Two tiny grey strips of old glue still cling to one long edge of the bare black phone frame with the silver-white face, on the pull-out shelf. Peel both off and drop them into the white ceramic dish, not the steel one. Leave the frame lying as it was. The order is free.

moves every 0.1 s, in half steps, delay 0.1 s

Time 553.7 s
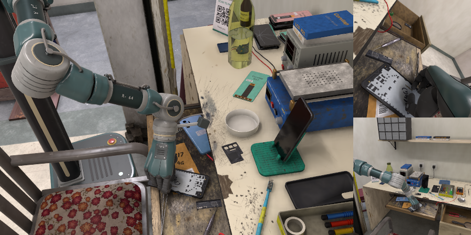C543 R477693385501600498473499404002t517535606i518559608m506543574r490540566l478539560e418596394

Rt500502500i500497500
Rt500504500i500495500
Rt500504500i501494500
Rt500503500i501494499
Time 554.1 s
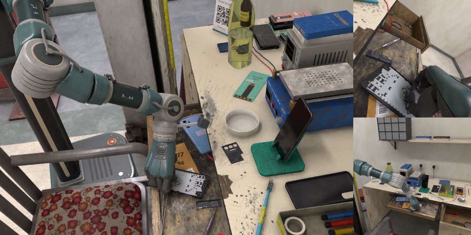C543 R477693385501600498473499404000t517537606i519556608m506543574r490540566l478539560e418596394

Rt500502500
Rt500503500
Rt500500499
Rt500501498i500498498m500500498r500501498l501501498
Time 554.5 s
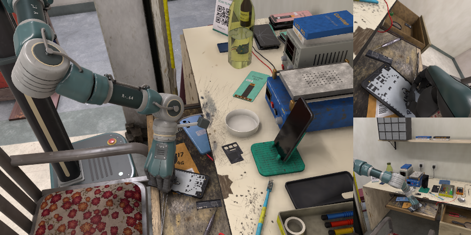C543 R477693385501600498473499404000t517539607i519553608m506543574r490540566l478539560e418596394

Rt501502498i501496498m500500497r500500497
Rm500500497l501500497
Rm500500497r500500497l500500498
Rm500500497l500500498
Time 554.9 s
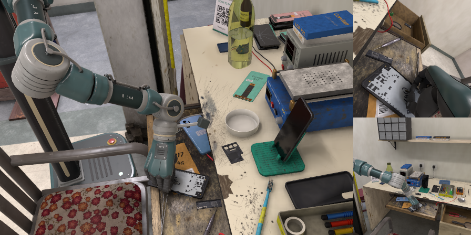C543 R477693385501600498473499404000t518538606i520552608m507543571r490540563l479539557e418596394

Ri500498499
hold
hold
R497492501
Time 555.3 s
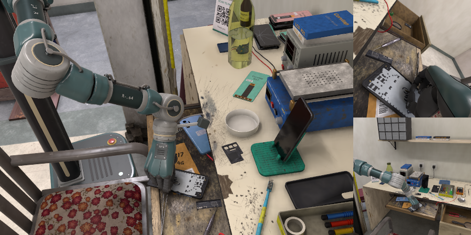C543 R477693385501600498473499404000t518538606i520552608m507543569r490540562l479539556e418596394

R497484501
R498474499
R498470499
R499478502
